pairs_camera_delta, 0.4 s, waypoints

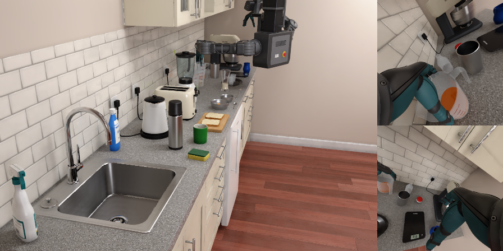R 554 -920 3460, 0 94 35, -70 -25 67, 96, tips 15 -12 123, 21 106 124, 4 106 125, -13 107 122. L 109 -565 3458, 0 94 34, 10 34 -93, 96, tips 14 14 122, 22 -112 120, 4 -113 122, -12 -112 119. Base. Camera 1733, 0 -94 -35

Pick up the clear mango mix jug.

R: position x=+0 y=+0 z=+0 | L: position x=+4 y=+2 z=-8 rotation rx=-0.1 ry=+17.0 rz=+6.2 grip=-1 thumb thumb_x=-5 thumb_y=-39 thumb_z=+1 index index_x=-2 index_y=+24 index_z=+6 middle middle_x=+1 middle_y=+20 middle_z=+2 ring ring_x=+2 ring_y=+14 ring_z=+4 | base forward=+0 left=+0 turn_left=+0.0
